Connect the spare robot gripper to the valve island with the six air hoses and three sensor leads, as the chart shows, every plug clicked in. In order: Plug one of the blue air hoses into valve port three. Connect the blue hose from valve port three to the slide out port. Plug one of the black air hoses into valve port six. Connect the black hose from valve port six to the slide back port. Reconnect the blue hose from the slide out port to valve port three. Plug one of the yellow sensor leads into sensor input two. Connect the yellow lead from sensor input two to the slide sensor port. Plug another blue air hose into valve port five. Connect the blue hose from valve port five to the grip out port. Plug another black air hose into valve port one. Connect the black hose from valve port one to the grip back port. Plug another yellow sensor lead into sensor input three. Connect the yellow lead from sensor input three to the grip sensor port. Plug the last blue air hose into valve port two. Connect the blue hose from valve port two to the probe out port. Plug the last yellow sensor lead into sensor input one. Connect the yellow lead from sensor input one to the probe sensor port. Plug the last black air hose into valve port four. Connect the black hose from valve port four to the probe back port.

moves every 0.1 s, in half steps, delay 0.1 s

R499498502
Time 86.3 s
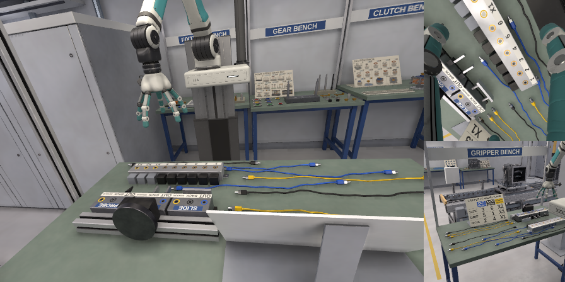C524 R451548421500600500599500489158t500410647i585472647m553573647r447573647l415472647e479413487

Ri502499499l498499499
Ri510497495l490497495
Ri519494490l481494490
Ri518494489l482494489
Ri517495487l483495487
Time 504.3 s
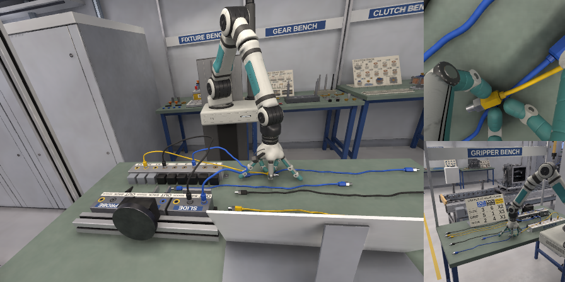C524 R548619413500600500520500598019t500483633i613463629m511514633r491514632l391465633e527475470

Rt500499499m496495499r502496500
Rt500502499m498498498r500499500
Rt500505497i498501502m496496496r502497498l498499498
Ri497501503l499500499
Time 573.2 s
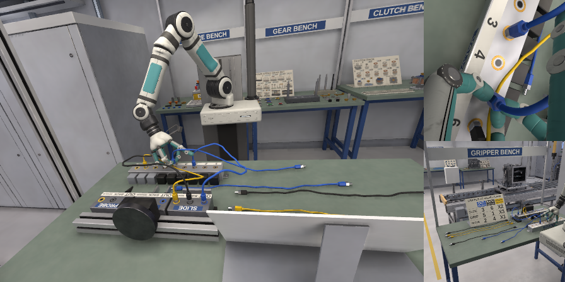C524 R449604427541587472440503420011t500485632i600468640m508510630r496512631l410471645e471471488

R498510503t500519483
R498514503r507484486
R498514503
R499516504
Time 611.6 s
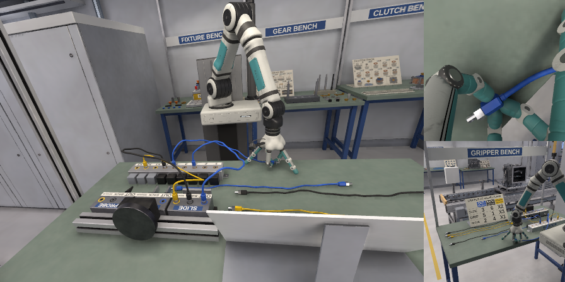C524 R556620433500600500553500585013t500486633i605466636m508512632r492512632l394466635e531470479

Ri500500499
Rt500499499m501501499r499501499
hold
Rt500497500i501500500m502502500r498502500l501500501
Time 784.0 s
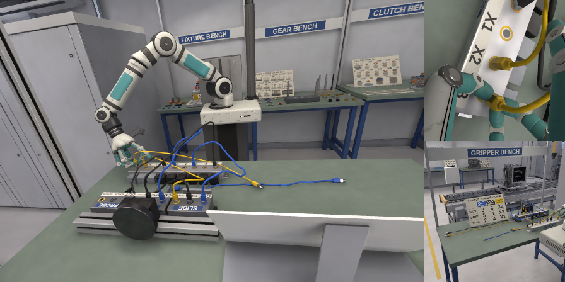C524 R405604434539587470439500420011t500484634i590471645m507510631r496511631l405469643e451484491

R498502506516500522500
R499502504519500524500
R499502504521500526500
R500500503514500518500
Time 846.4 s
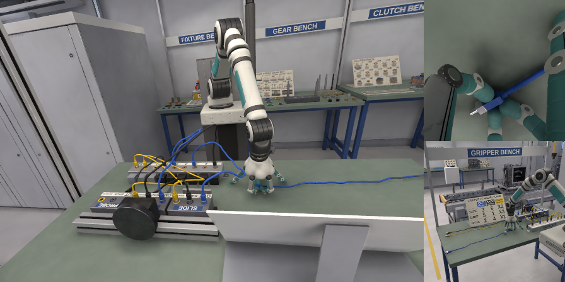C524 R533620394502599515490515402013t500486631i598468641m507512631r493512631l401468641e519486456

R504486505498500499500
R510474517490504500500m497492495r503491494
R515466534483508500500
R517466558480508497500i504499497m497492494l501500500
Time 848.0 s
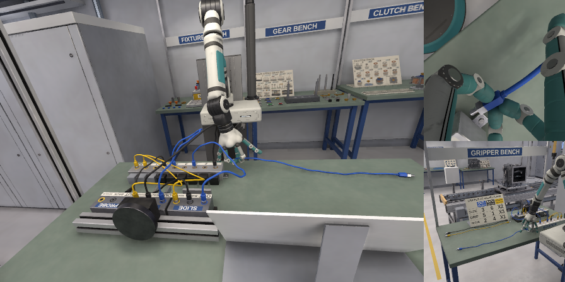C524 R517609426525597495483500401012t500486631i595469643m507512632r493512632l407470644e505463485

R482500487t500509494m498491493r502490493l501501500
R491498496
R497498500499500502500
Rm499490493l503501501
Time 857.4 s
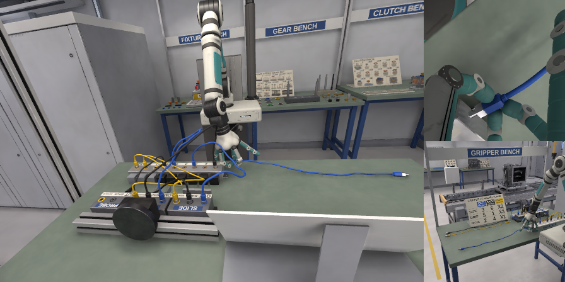C524 R514609424524597495483499402015t500486631i600468640m509514632r491513631l410471645e505464484

R497506508
R492512511
R482510511
R477504508
R482498504
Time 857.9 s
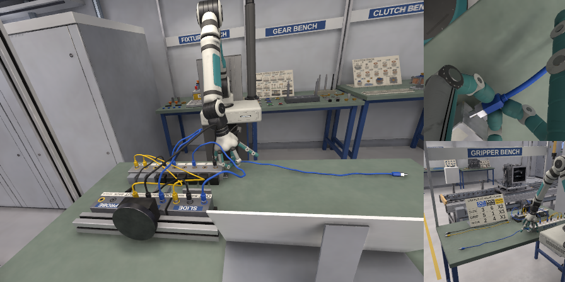C524 R512611426524597495483499402015t500486631i600468640m509514632r491513631l410471645e503464483

R488494499m497490493l501500500
R491492496
R489488494
R488486496t500511492r501493496
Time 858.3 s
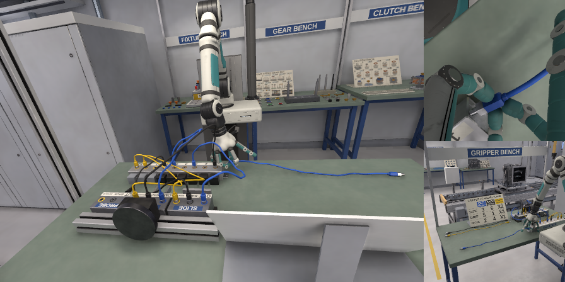C524 R511610425524597495483499402014t500486632i600468640m510513631r492512631l411471645e503464484

R488486499
hold
R493494500
Rt500511490m497492495r500493496
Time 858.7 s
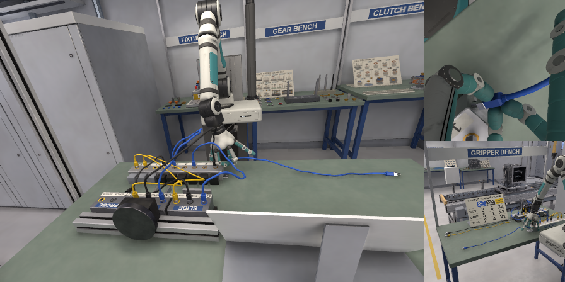C524 R510608425524597495482499402014t500486633i600468640m510512630r493512631l411471645e503464485

hold
hold
hold
R492494501
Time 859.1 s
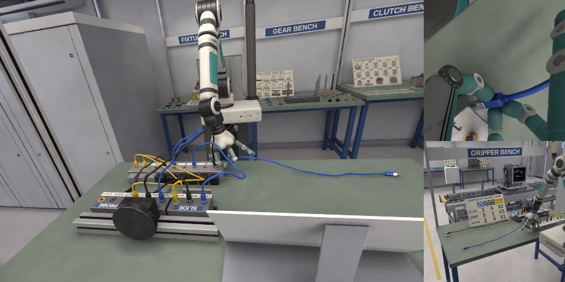C524 R510608425524597495482499402014t500485633i600468640m510513630r492512631l411471645e503464485

R490492503
R490492503t500512490m498492496
R492494501500498500500
Rt500512491m495493496r504493494
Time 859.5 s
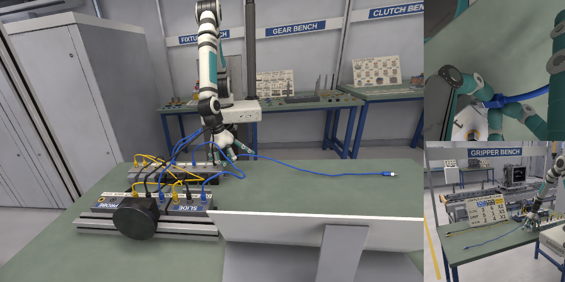C524 R509607425524597495482499402013t500485633i600468640m509512630r493512631l411471645e502463486

hold
hold
hold
hold
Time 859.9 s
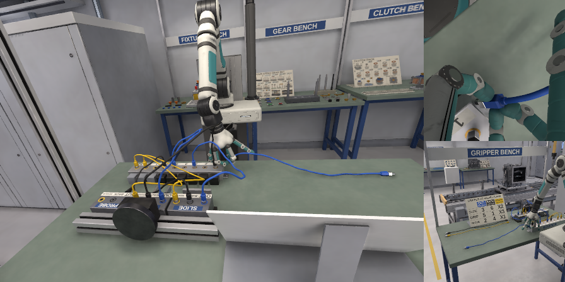C524 R509607425524597495483500401013t500486633i600468640m508512630r494513631l411471645e502463486

hold
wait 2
R491494498
R488492493
R485490494
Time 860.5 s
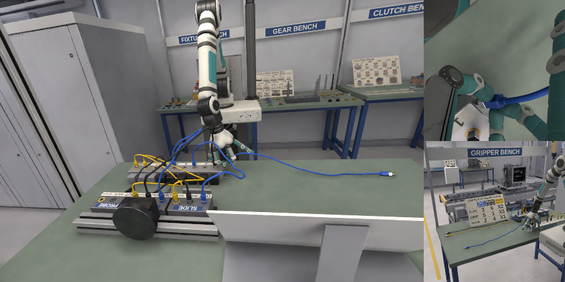C524 R508607425524597495483500401012t500486633i600468640m507512630r494513631l411471645e502463486

R487492498
R491494498
hold
hold
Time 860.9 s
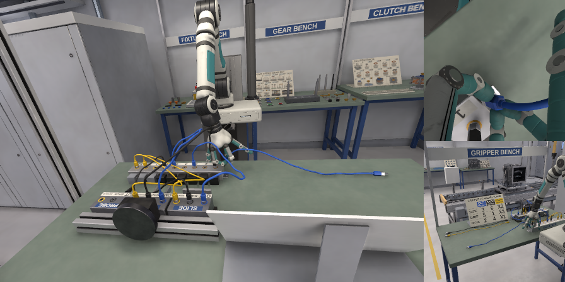C524 R507606424525597496483500401012t500486633i600468640m507511630r494513631l411471645e502463486

hold
hold
R499494502
R504492505
R514486515
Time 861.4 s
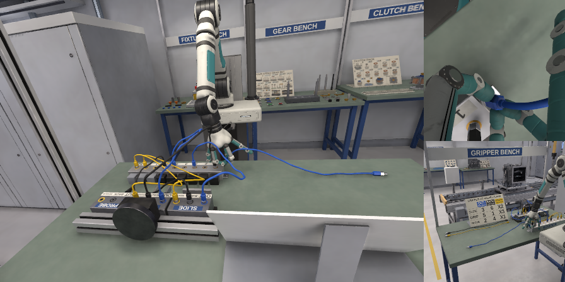C524 R507606424524597495483500401012t500486633i600468640m507511630r494513631l411471645e502463487

R521478528
R522468544
R516460555
R496454552498502496500
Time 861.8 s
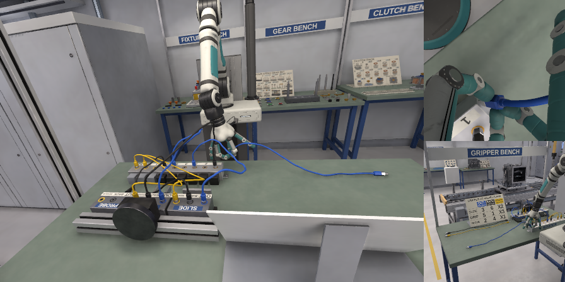C524 R512600432524597495483499401012t500486633i600468640m507511630r494513631l411471645e505458498

R473456542499506492500
R449468521498512486500
R433482502496516482500
R432496484496522479500
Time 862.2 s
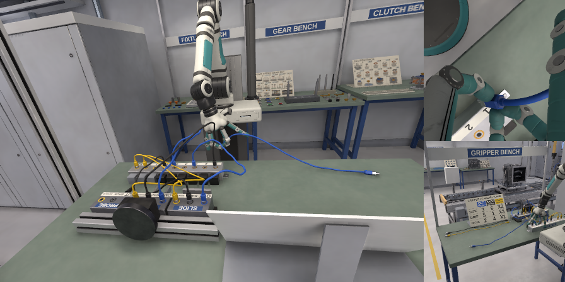C524 R503593438532594490475498403012t500486633i600468640m507512630r494513631l411471645e503457507

R440504470494528478500
R456510459491534478500
R468512453490534480500
R477512455490530483500
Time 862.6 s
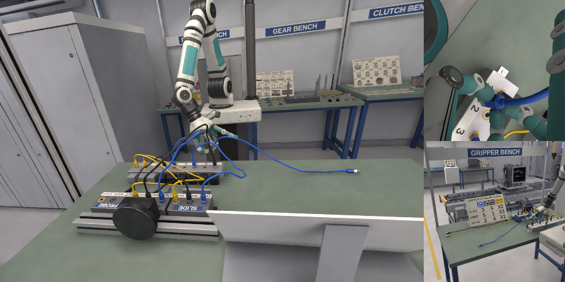C524 R493594429543587476453499412012t500486633i600468640m507511630r494513631l411471645e495459499

R480508457492526487500
R482504464494518491500
R484504468495512494500
R482506477495508496500
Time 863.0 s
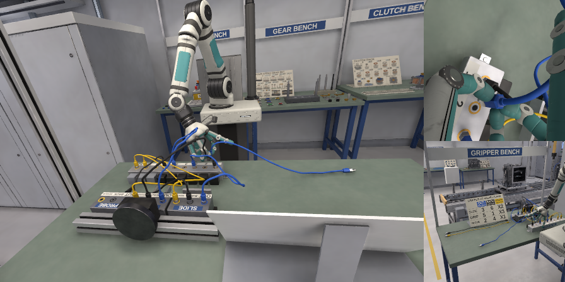C524 R490596420546582466441500419012t500486633i600468640m507511630r494513631l411471645e491462493

R480508487498506499500
R480510497
R482512504
R486512505498498499500
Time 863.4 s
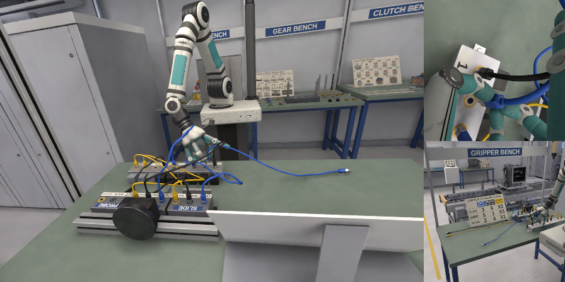C524 R486598419545582464438499421012t500486633i600468640m507511630r494513631l411471645e488463491

R492510504
R495504504
hold
hold
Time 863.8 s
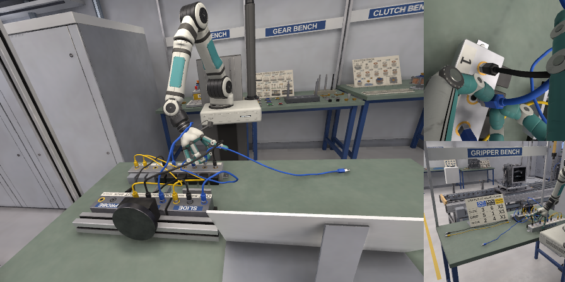C524 R485599420545582464439499421012t500486633i600467640m507511630r494513631l411471645e487464490

hold
hold
hold
hold
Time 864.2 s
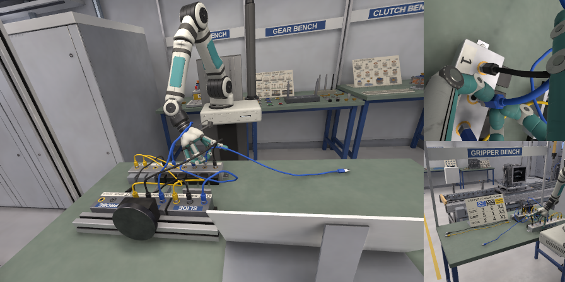C524 R485599420545582464439499421012t500486633i600467640m507511630r494513631l411471645e487464490

hold
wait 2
R499500504501498498500
R499502504502498497500
R499510504
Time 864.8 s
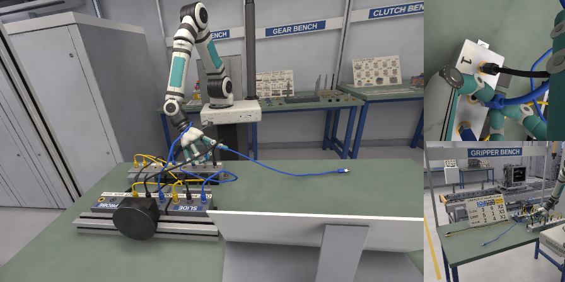C524 R485600420545582464439499421012t500486633i600467640m507511630r494513631l411471645e487464490

R499518502
R500514503501500498500
hold
hold
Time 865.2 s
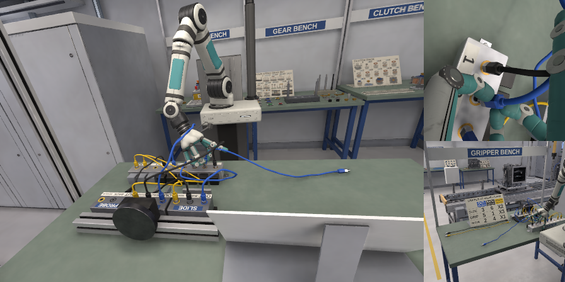C524 R485602420545582465439500421012t500486633i600467640m507511630r494513631l411471645e486465488

hold
hold
hold
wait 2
R502504504
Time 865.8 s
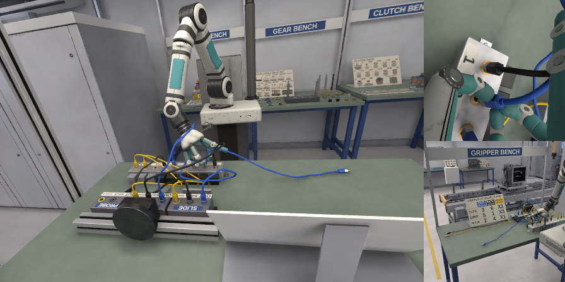C524 R485602420545582465439500421012t500486633i600467640m507511630r494513631l411471645e486465488

R504506505498498499500
R504510505
R502510504
R502508504500500497500
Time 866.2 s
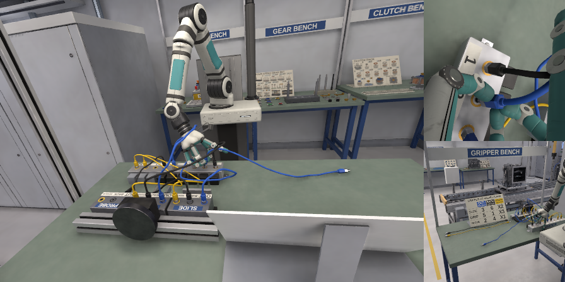C524 R485603420545582464439498420012t500486633i600467640m507511630r494513631l411471645e486465488

R499506504498500496500
R498508506
R497508508
R498508506501500496500
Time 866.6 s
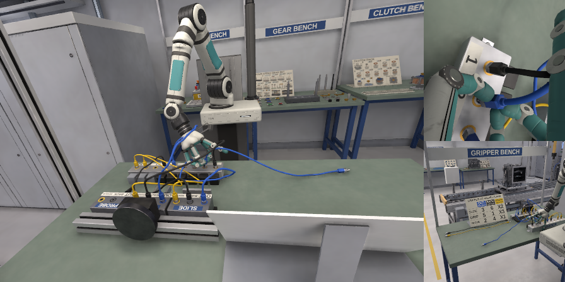C524 R485603421545581463439498421012t500486633i600467640m508511630r495513631l411471645e485465488

R498508503
R496508505503500500500
R494508508506500505500
R491508508510500510500
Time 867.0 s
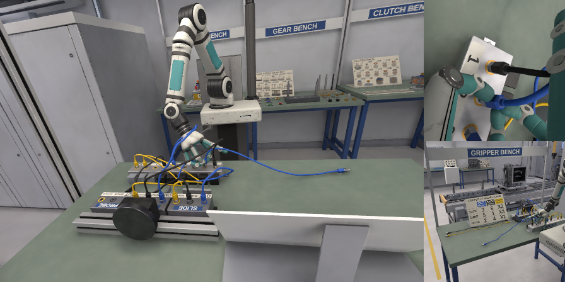C524 R484603421542584466439498421012t500486633i600467640m508511630r496513631l411471645e486465488

R491508508514500515500
R491506508516500519500
R492506507519500522500
R494504505521500526500
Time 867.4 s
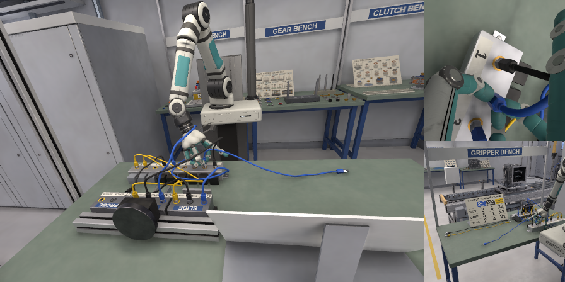C524 R483604422529593477439499421012t500486632i600467640m508511630r496513630l411471645e490463489

R495502504521500526500
R496500502512500517500
hold
hold
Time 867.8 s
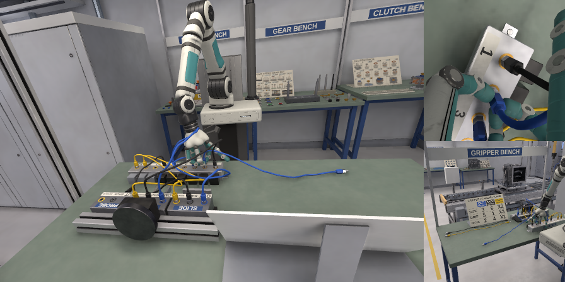C524 R482605423520597484439499421012t500486632i600467640m509512630r494511631l411471645e494463489

hold
hold
hold
hold
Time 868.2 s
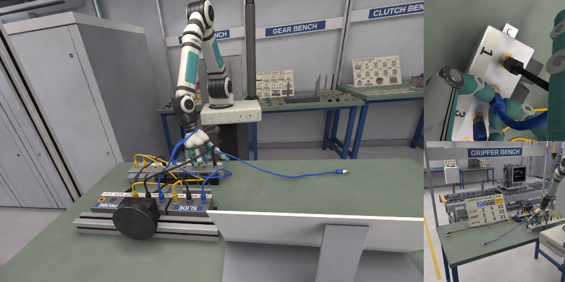C524 R482605423520597484439499421012t500486632i600467640m509512630r494511631l411471645e494463489

R496500502506500499500t500514489m493491493r504491493l499500500
R494500501507500498500t500519484m490487489r507487489
R494504501506500499500t500519483m490487488r507486488
R496508502503500500500t500520482m490486487r508486487l501500500
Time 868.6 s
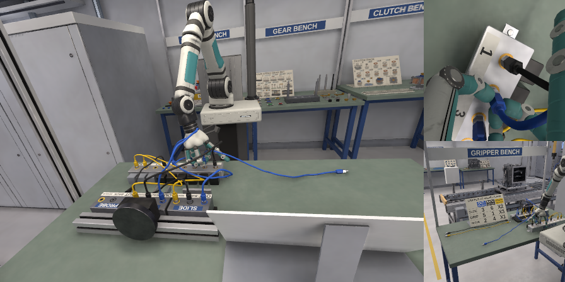C524 R482605422521597487439503421011t500487632i600467640m509512631r494511631l410471645e493463488

R496512502
R496514502
R496512502
hold
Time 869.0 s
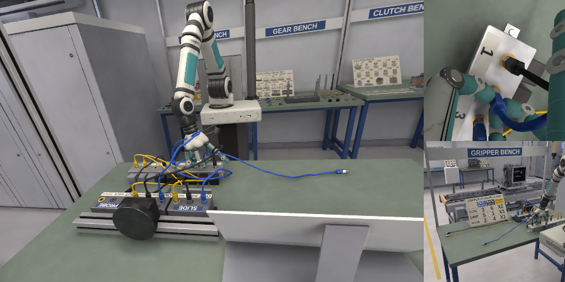C524 R482606422521597487439503421011t500487632i600467640m509512631r494511631l411471645e493464487

R496512502
R496514502
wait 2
R496516502
R496518502
hold
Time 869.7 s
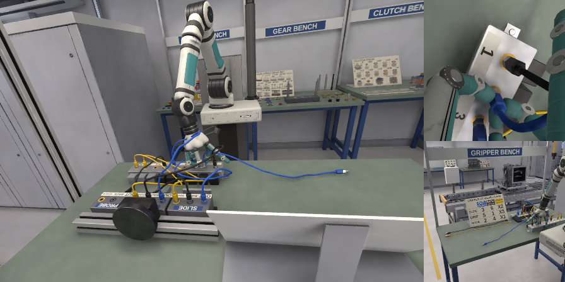C524 R482607423521597487439503421011t500487632i600467640m509512631r495511631l411471645e492464486

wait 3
Rm489486487
R497506500t500517485i501500499m491488489r506488489l497499499
R497502500t500509493i504499497m494493495r502493495l487496493
R497496500t500497499i511497491m501502500r496502500l481494489
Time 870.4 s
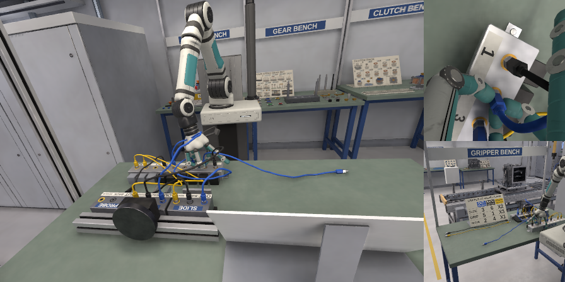C524 R482607423521597487439503421011t500487632i599468640m509512631r494511631l409470644e493464486

R497486500499498502500t500497501i512496490m501502502r496502502l483495489
R496466502499498504500t500493500i511496490m503505502r494506502l489496491
R496448502498500506500t500496501i510497491m502503502r495505503
R493434502500500507500t500495500i511497489m503504501r493507502l496499496
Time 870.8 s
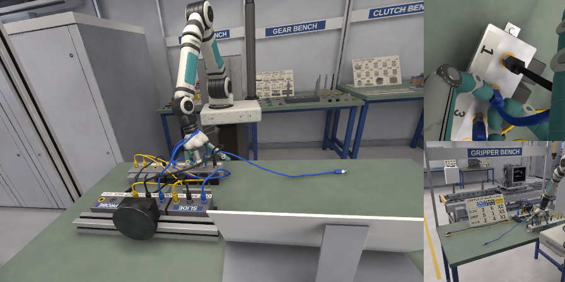C524 R482603422519597487440501420020t500481633i608464634m511515632r490514632l390464632e495462491

R490428507501500506500t500499500i508498491m501501500r495505501
R488424516504500508500t500496500i506499493m502503500r496505500
R488424529507498508500t500499500i506499493m501501500r500500499
R493436550508494509500t500496500i503499496m503504500r500502500
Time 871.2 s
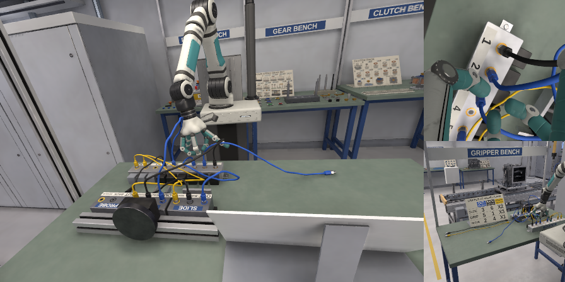C524 R480587424514598488440499420030t500478633i614463628m513517633r485520633l390465632e501457504

R498452569507488510500t500494500i501499499m504506500r498504500l496498496
R507470580506482509500r498504500
R511484581505480506500i500500499
R509492564505484504500i499500501l498500498
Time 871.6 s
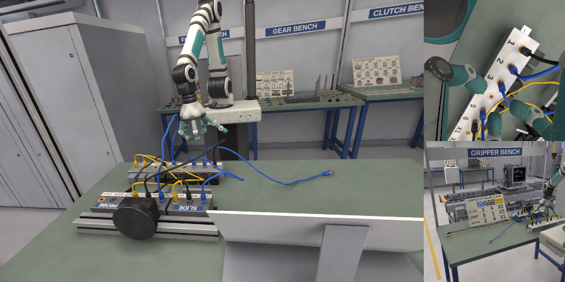C524 R480578439508599493448498415041t500472633i614463628m516523633r483523633l388463630e507455520

R506496542505488504500l499500499
R503500520
Rl498499498
R497500500
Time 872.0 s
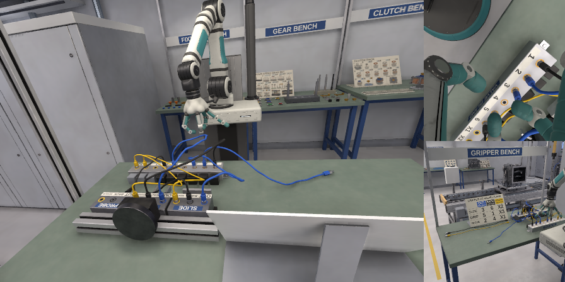C524 R481577447506600496454499411042t500471633i613463629m517524633r483524633l388464630e509455525

hold
Rl500500499
hold
R500500500
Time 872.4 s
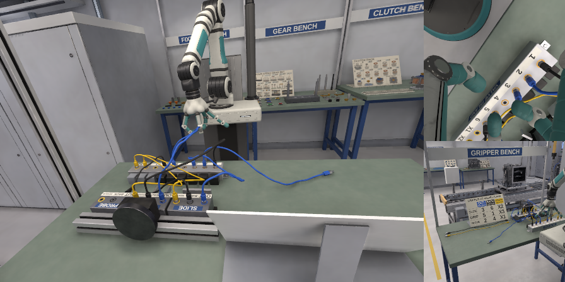C524 R481577447506600496454499411042t500471633i613463629m517524633r483524633l389464631e509455525

hold
Rl498499498
Rl498499498
R499500502
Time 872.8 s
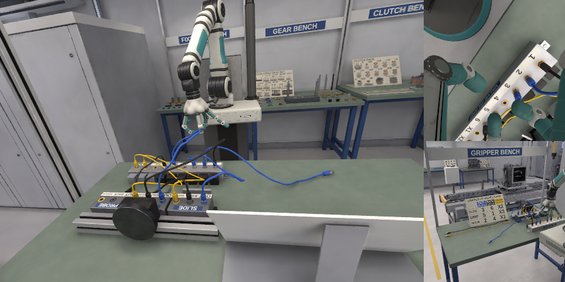C524 R481577447506600496454499411042t500471633i613463629m517524633r483524633l391465633e509455525

Rl496499496
hold
hold
hold
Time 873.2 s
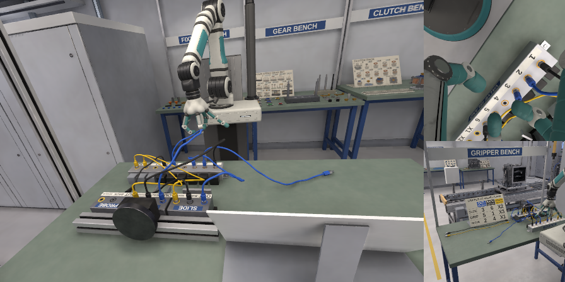C524 R481578447506600496454499411042t500471633i613463629m517524633r483524633l391465633e509455525

hold
hold
R514500501499494502500
R536502502500484503500
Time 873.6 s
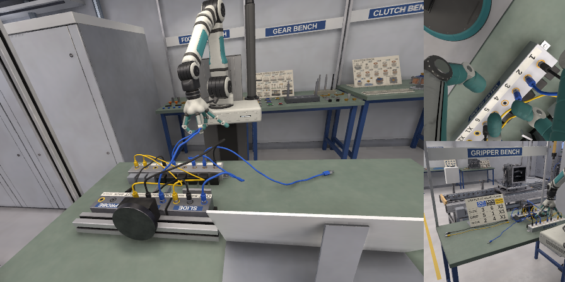C524 R481578447506600496454499411042t500471633i613463629m517524633r483524633l391465633e509455525

R569504502501472506500
R597506501502464507500t500501500m500499500r500499500
R618506499502460507500
R629506495502460504500
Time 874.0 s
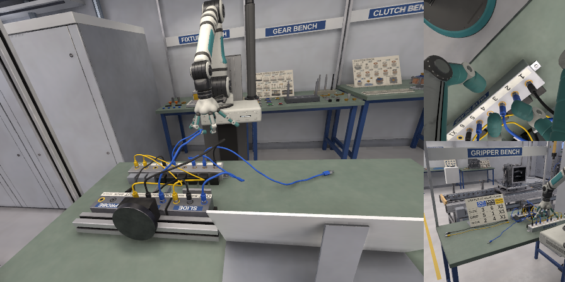C524 R498579447502600498475499403041t500472633i613463629m517523633r483523633l391465633e509455528

R632506492502462501500m499499500r501499500
R630506488501462498500
R620504483500458497500
R609504482500450497500t500501500
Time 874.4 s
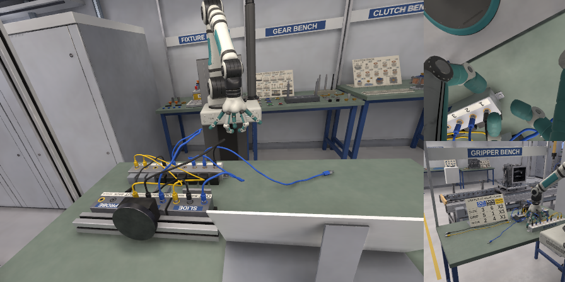C524 R529580444499600499508499400039t500472633i613463629m516522633r484522633l391465633e508455522

R593506480501440496500
R577506478501430496500
R568506476500424497500
R565506477501422498500
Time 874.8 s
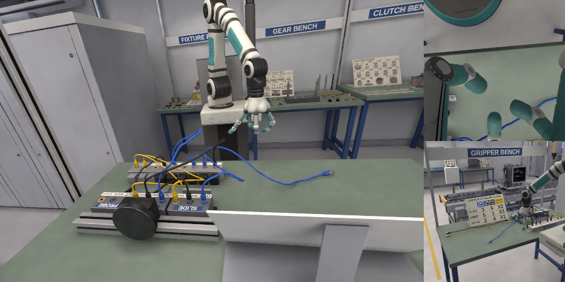C524 R545581440500600500549500413039t500473633i613463629m516522633r484522633l391465633e513456512

R564506478501422498500r500499500
R564506478500422497500
R564506478498422499500
R562506477498422499500
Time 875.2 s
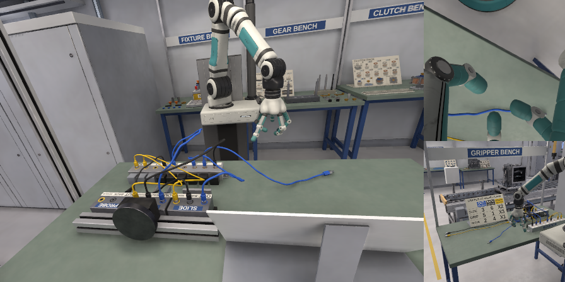C524 R560583434501600501589500455038t500473633i613463629m516522633r484521633l391465633e520458503

R562506477501422498500t500501500m499499500r501500500
R562508477501422498500
R561512476498422499500
R555514474498422499500
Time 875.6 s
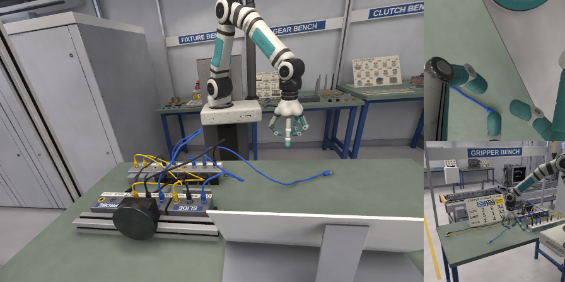C524 R574585429500600501599500512037t500474633i613463629m515521633r485521633l391465633e528462494

R552518471498422499500t500501500r500499500
R547524468500422497500
R544528468501422498500
R543530467500422500500
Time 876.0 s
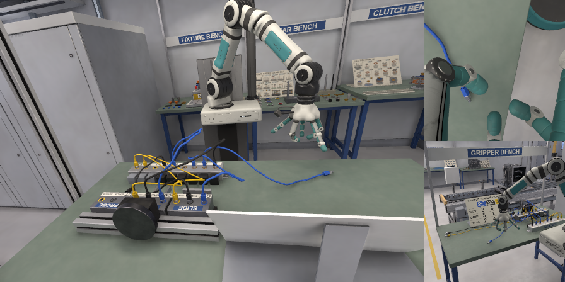C524 R585590422500600502576499565036t500475633i613463629m515521633r485521633l391465633e536468486

R544530465498422499500m499499500r501499500
R543528467498422499500
R543528467498422499500
R543528467498422499500
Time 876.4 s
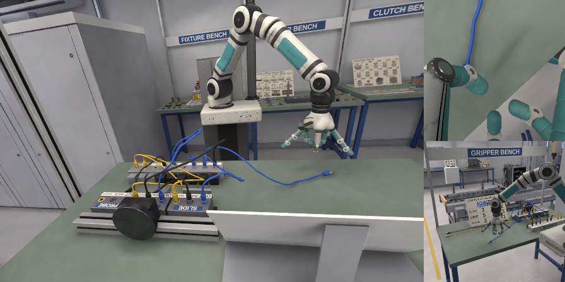C524 R595597414499600501527499596034t500475633i613463629m515520633r485520633l391465633e544476478

R539526469500428497500
R532522474500438497500
R523516482498454499500
R516508489498472499500
